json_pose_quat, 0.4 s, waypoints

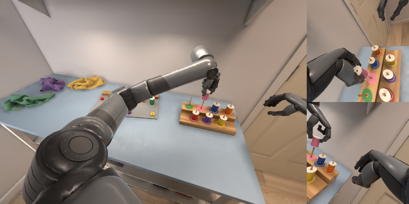R 758 -81 179, 23 44 -87, 72 53 46, 23, tips 17 27 123, 25 66 125, 6 66 125, -14 67 121. L 694 182 181, -3 0 -100, -95 30 3, 29, tips 17 -23 124, 25 -68 125, 6 -69 125, -13 -41 60. Base. Head 41 40. Camera 115 56 548, 58 50 -64, 66 -75 0
{"right": {"position": [0.758, -0.081, 0.179], "rotation": [0.011, 0.413, 0.873, 0.259], "gripper": 0.023, "thumb": [0.017, 0.027, 0.123], "index": [0.025, 0.066, 0.125], "middle": [0.006, 0.066, 0.125], "ring": [-0.014, 0.067, 0.121]}, "left": {"position": [0.694, 0.182, 0.181], "rotation": [0.011, 0.592, -0.806, -0.008], "gripper": 0.029, "thumb": [0.017, -0.023, 0.124], "index": [0.025, -0.068, 0.125], "middle": [0.006, -0.069, 0.125], "ring": [-0.013, -0.041, 0.060]}, "base": [0.000, 0.000, 0.000], "head": [0.715, 0.697]}

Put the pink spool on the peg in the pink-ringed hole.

{"right": {"ring": [-0.015, 0.067, 0.121]}, "left": {"position": [0.695, 0.182, 0.140], "gripper": 0.014, "thumb": [0.017, -0.029, 0.123], "index": [0.025, -0.065, 0.124], "middle": [0.006, -0.066, 0.124]}, "head": [0.714, 0.697]}
